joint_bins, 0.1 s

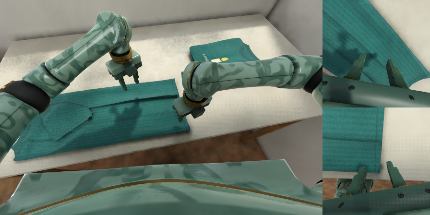R joints 80 35 -91 129 106 -110 106, 340 -109 868, -1 0 -100, 39 -92 0, 46. L joints 67 22 -60 95 121 -141 -24, 481 106 894, -9 0 -100, 63 -78 -5, 47. Torso joints 295. Base. Camera 147 -3 1311, 46 -2 -89, -5 -100 0

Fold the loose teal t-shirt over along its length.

128 127 127 127 127 129 135 107 129 117 126 117 119 132 113 109 129 128 128 128
